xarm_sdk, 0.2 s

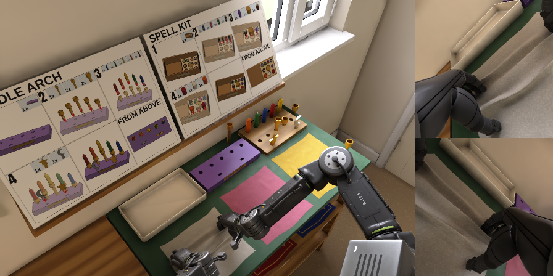R 514 -81 12, 0 0 -100, 100 1 0, 57, tips 12 5 105, 17 73 106, 3 76 105, -11 74 102, -23 74 92. L 512 95 12, 0 0 -100, -100 -1 0, 58, tips 12 -6 105, 18 -74 106, 3 -78 105, -11 -73 102, -23 -74 92. Base. Camera 112 346 1091, 53 -45 -72, -64 -77 0
right.set_servo_cartesian([514.0, -81.3, 12.5, 179.8, 0.0, 90.4])
right.set_gripper_position(605)
right.move_thumb(12.3, 4.7, 105.4)
right.move_index(17.2, 73.3, 106.0)
right.move_middle(3.3, 76.1, 105.2)
right.move_ring(-10.6, 73.6, 101.8)
right.move_little(-22.9, 74.3, 91.6)
left.set_servo_cartesian([511.6, 95.1, 12.3, -179.8, 0.0, -89.5])
left.set_gripper_position(610)
left.move_thumb(12.5, -5.6, 104.8)
left.move_index(17.7, -74.3, 105.9)
left.move_middle(3.1, -77.8, 105.1)
left.move_ring(-10.6, -72.8, 102.1)
left.move_little(-22.9, -74.3, 91.9)
base.move(0.0, 0.0, 0.0)

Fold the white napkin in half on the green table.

right.set_servo_cartesian([514.6, -81.7, 8.4, 180.0, 0.0, 90.5])
right.set_gripper_position(322)
right.move_thumb(14.3, 27.7, 102.3)
right.move_index(17.2, 63.3, 105.0)
right.move_middle(3.3, 69.1, 104.2)
right.move_ring(-10.6, 71.6, 101.8)
right.move_little(-22.9, 73.3, 91.6)
left.set_servo_cartesian([512.1, 95.2, 8.8, -179.9, 0.0, -89.5])
left.set_gripper_position(633)
left.move_thumb(12.5, -2.6, 104.8)
left.move_index(17.7, -76.3, 104.9)
left.move_middle(3.1, -76.8, 105.1)
left.move_ring(-10.6, -76.8, 102.1)
left.move_little(-22.9, -78.3, 90.9)
base.move(0.1, 0.0, 0.0)
